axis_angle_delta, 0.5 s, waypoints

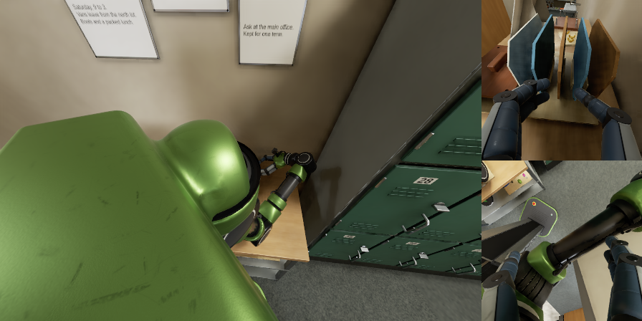R 235 -245 1355, 1 0 -100, 60 -80 1, 126, tips 0 -75 146, 12 74 147, -12 74 147. L 377 543 933, -78 38 -50, 46 89 -3, 37, tips 0 28 145, 12 -26 147, -12 -26 147. Base. Head 66 46. Camera 67 74 1555, 28 64 -72, 91 -41 0

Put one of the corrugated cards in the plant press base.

right position: 0.0 0.0 0.0
left position: -1.9 0.7 -1.3; rotation: 0.00 -0.86 -0.51 0.1; gripper: 2.7; thumb: 0.0 -0.7 0.0; index: 0.0 0.7 0.0; middle: 0.0 0.7 0.0
